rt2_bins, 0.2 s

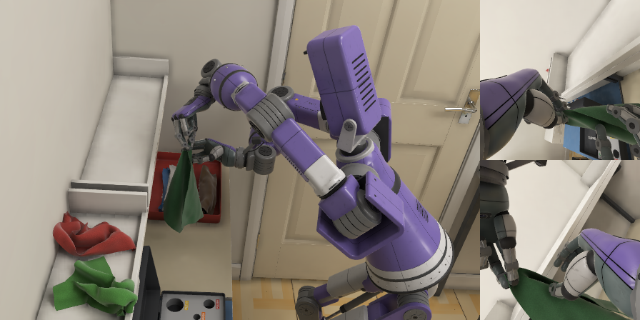R 545 -17 336, 68 73 0, 73 -68 -1, 29, tips 15 25 124, 23 68 125, 6 69 125, -10 41 66. L 542 25 402, -26 54 -80, -72 -66 -21, 0, tips 15 -41 125, 25 -49 125, 6 -48 125, -10 -43 56. Base. Camera 242 1267 1305, 10 -80 -59, -98 -19 9

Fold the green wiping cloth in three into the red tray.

0 132 129 127 128 128 128 180 128 128 128 128 128 128 128 128 128 128 128 128 128 128 128 128 128 128 255 128 128 128 128 128 128 128 128 128 128 128 128 128 128 128
